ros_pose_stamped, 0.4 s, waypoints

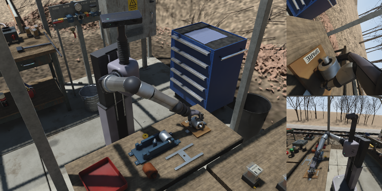R 539 107 900, 34 8 -94, 24 96 17, 69, tips 12 -1 105, 20 80 105, 6 80 106, -9 34 55. Base. Camera 1052 -826 1870, -58 56 -59, 72 69 -4
pose: {position: {x: 0.5386, y: 0.1074, z: 0.9004}, orientation: {x: 0.135, y: 0.975, z: 0.062, w: 0.165}}
gripper: {position: 0.0686}
thumb: {thumb_x: 0.0124, thumb_y: -0.0012, thumb_z: 0.1048}
index: {index_x: 0.0200, index_y: 0.0798, index_z: 0.1054}
middle: {middle_x: 0.0055, middle_y: 0.0802, middle_z: 0.1057}
ring: {ring_x: -0.0087, ring_y: 0.0338, ring_z: 0.0551}
base: {forward: 0.0000, left: 0.0000, turn_left: 0.000}

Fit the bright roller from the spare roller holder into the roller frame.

pose: {position: {x: 0.5387, y: 0.1073, z: 0.9005}, orientation: {x: 0.135, y: 0.975, z: 0.062, w: 0.165}}
gripper: {position: 0.0590}
thumb: {thumb_x: 0.0125, thumb_y: 0.0028, thumb_z: 0.1049}
index: {index_x: 0.0200, index_y: 0.0727, index_z: 0.1054}
middle: {middle_x: 0.0055, middle_y: 0.0738, middle_z: 0.1057}
ring: {ring_x: -0.0088, ring_y: 0.0338, ring_z: 0.0552}
